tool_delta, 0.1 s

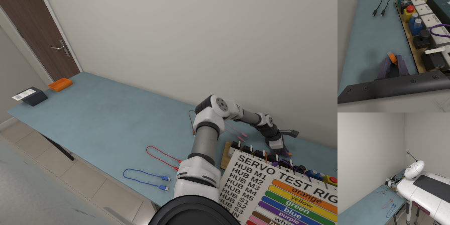R 605 628 332, 67 64 -38, -45 -6 -89, 21. Base. Camera 645, 0 71 71, 100 0 0

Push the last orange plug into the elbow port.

R500500500500500500481 B500500500
